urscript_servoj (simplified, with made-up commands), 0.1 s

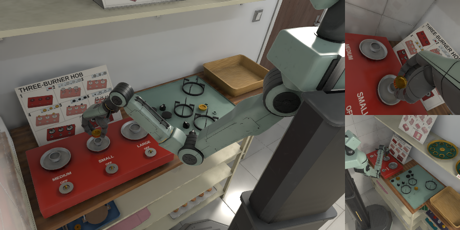R joints -60 27 102 -3 -92 3, 388 553 151, 0 0 -100, 57 82 0, 35, tips 20 29 149, 31 83 150, 8 82 150, -13 52 68. Torso joints 679. Base. Camera -385 467 909, 72 -23 -65, -22 -97 9
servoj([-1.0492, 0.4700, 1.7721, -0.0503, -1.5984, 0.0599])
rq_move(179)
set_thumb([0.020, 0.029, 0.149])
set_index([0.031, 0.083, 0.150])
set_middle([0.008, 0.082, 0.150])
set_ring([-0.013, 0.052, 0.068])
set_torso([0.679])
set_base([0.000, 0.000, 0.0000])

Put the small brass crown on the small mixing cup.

servoj([-1.0485, 0.4604, 1.7642, -0.0495, -1.5800, 0.0606])
rq_move(211)
set_thumb([0.020, 0.041, 0.146])
set_index([0.030, 0.077, 0.149])
set_middle([0.007, 0.075, 0.148])
